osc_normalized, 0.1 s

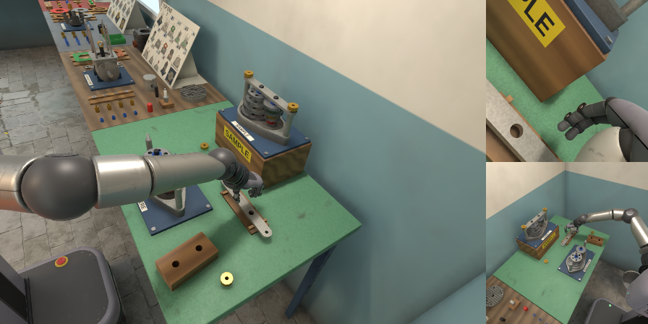R 628 -301 61, 1 1 -100, 100 1 1, 42, tips 13 13 104, 20 67 106, 5 67 105, -8 34 56. Base. Camera 301 -685 636, 46 59 -67, 84 -54 10

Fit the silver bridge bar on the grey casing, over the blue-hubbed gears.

[-0.001, 0.004, -0.042, 0.000, 0.000, 0.000, -0.04, 0.000, 0.000, 0.000, 0.000, 0.000, 0.000, 0.000, 0.000, 0.000, 0.000, 0.000, 0.000, 0.000, 0.000, 0.000]
